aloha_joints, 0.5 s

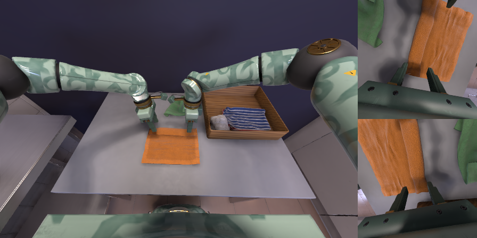R joints 106 11 -123 83 -88 73 -48, 477 -47 872, -15 3 -99, 99 -1 -15, 50. L joints 105 28 -121 91 130 -67 -18, 482 115 872, -14 -20 -97, -99 0 15, 50. Torso joints 310. Base. Head 0 52. Camera 152 0 1338, 62 0 -79, 0 -100 0
[1.827, 0.481, -2.110, 1.588, 2.260, -1.170, -0.316, 0.46, 1.849, 0.190, -2.140, 1.454, -1.538, 1.280, -0.833, 0.45, 0.310, 0.000, 0.000, 0.000, 0.000, 0.908]

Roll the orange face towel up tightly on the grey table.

[1.784, 0.464, -2.093, 1.511, 2.311, -1.204, -0.366, 0.46, 1.813, 0.168, -2.141, 1.376, -1.511, 1.311, -0.905, 0.45, 0.310, 0.000, 0.000, 0.000, 0.002, 0.907]
